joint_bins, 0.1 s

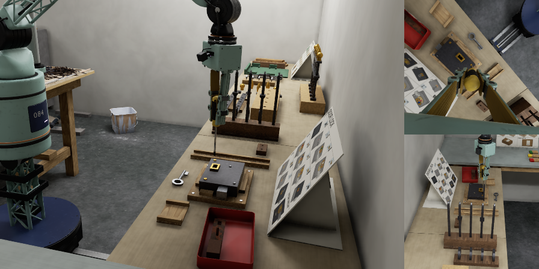R joints 11 51 75 0 55 -50, 954 -177 978, 0 0 -100, -63 77 0, 30. Torso joints 150. Base. Camera 1167 -1349 1362, -20 91 -35, 97 23 4

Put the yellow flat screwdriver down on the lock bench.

128 128 128 128 128 103 1 128 128 128 128
